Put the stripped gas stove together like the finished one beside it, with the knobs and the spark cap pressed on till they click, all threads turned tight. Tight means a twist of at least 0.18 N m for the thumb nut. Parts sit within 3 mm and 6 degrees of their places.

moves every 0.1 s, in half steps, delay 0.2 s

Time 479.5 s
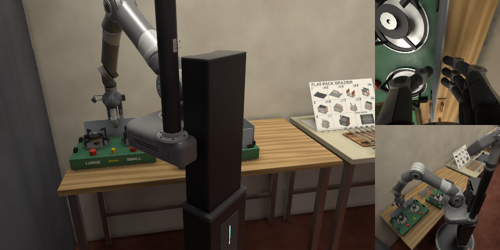C521 R401627599497599513482486597022t500477676i530521678m500521678r470521678e438488531

hold
R500488500
R500474500
R502456499
R509442501
R539440508
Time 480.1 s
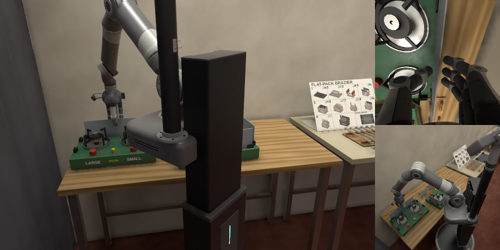C521 R401623599497599514482486597022t500476676i530521678m500521678r470521678e439487530

R574448513
R594464516
R601478518497502499500
R603488517
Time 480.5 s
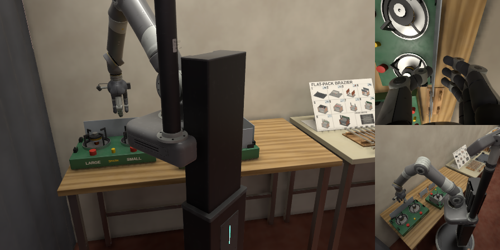C521 R412611601497599514482486597022t500476676i530521678m500521678r470521678e447479526

R604492519
R604496519500502500500
R604502519
R603506517497502499500
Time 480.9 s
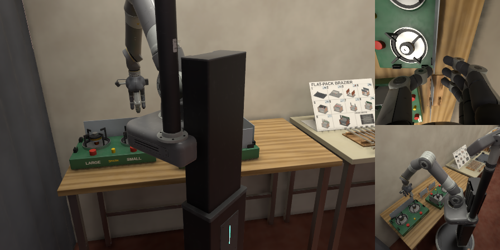C521 R437609605497599513483487598022t500476676i530521678m500521678r470521678e461473527

R603510517
R603514517
R603518517500502500500
R601528516
